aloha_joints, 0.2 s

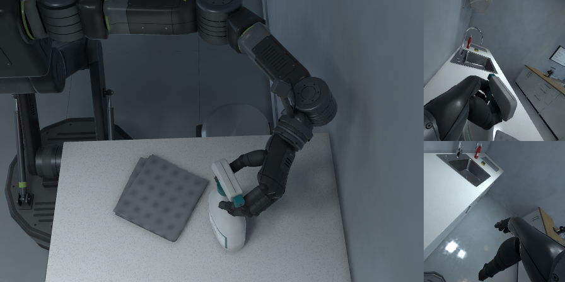R joints 148 17 -90 96 -74 94 -101, 369 9 354, 0 0 -100, 100 0 0, 96, tips 15 -12 123, 21 106 124, 4 106 125, -13 107 122, -28 104 102. L joints 107 88 -92 61 152 -73 -6, 446 549 214, 16 -87 -47, -99 -13 -10, 36, tips 15 -21 124, 20 -74 124, 5 -70 125, -13 -68 122, -27 -70 109. Torso joints 260. Camera 785 542 1031, -47 -1 -88, 2 100 -3
[1.871, 1.544, -1.609, 1.060, 2.656, -1.277, -0.101, 0.38, 0.015, -0.021, 0.124, 0.020, -0.074, 0.124, 0.005, -0.070, 0.125, -0.013, -0.068, 0.122, -0.027, -0.070, 0.109, 2.574, 0.303, -1.564, 1.674, -1.287, 1.634, -1.759, 1.00, 0.015, -0.012, 0.123, 0.021, 0.106, 0.124, 0.004, 0.106, 0.125, -0.013, 0.107, 0.122, -0.028, 0.104, 0.102, 0.260]

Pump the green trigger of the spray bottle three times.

[1.872, 1.545, -1.607, 1.062, 2.657, -1.275, -0.106, 0.22, 0.015, -0.041, 0.119, 0.021, -0.062, 0.122, 0.005, -0.066, 0.124, -0.013, -0.068, 0.122, -0.027, -0.070, 0.109, 2.574, 0.304, -1.564, 1.675, -1.287, 1.634, -1.759, 1.00, 0.015, -0.012, 0.123, 0.021, 0.106, 0.124, 0.004, 0.106, 0.125, -0.013, 0.107, 0.122, -0.028, 0.104, 0.102, 0.260]
